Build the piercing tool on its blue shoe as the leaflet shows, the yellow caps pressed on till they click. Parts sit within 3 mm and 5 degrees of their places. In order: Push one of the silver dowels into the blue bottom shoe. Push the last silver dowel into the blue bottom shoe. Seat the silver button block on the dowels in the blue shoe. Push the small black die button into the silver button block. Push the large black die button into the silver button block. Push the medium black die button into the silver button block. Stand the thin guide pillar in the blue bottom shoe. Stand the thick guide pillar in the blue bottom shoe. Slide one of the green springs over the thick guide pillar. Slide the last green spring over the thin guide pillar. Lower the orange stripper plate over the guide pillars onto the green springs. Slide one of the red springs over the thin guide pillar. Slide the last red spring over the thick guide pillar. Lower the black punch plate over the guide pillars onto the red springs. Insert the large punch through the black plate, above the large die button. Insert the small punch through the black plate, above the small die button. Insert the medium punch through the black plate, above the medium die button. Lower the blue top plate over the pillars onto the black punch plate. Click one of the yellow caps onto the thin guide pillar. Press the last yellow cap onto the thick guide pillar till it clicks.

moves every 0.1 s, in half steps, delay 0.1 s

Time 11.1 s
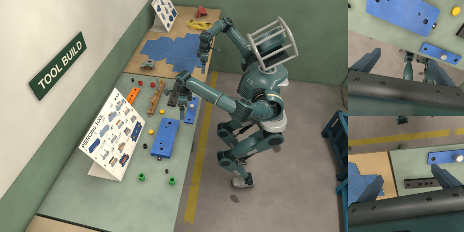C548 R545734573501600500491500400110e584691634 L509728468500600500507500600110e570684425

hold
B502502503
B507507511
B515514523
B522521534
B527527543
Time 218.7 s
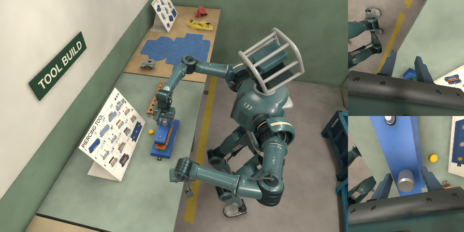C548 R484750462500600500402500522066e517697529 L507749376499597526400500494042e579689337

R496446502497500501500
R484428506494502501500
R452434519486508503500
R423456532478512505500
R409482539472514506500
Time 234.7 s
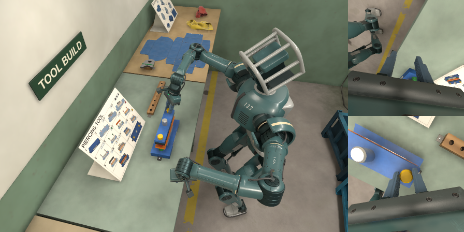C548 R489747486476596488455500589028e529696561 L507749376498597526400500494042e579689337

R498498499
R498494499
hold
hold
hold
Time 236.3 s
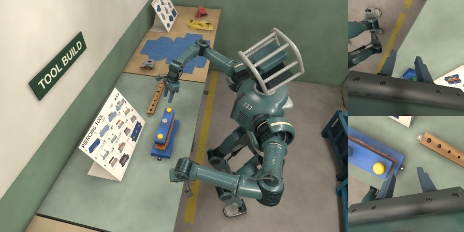C548 R487741507477597488455501589050e540697575 L507749376499597526400500494042e579689337

R493532574
R495534544
R498532518
R499518502
hold
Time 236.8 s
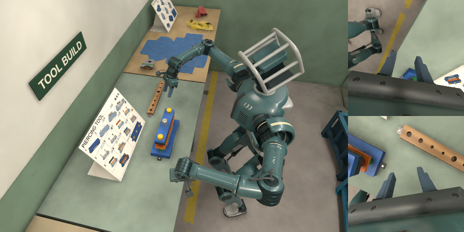C548 R486748523477597488455501589050e550702583 L507749376499597526400500494042e579689337

hold
hold
hold
hold
hold
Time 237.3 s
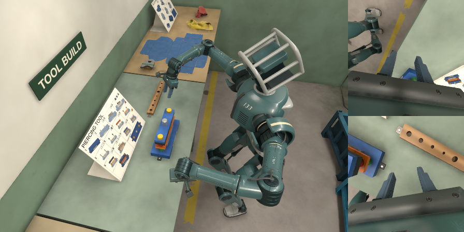C548 R486749523477597488455500589050e549702583 L507749376499597526400500494042e579689337

hold
hold
hold
hold
hold
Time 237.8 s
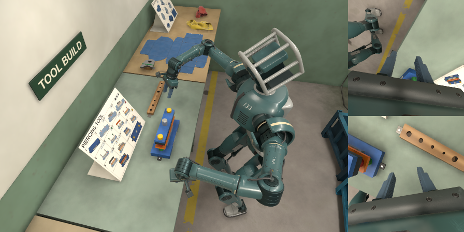C548 R486749523477597488455500589050e549702583 L507749376499597526400500494042e579689337

done
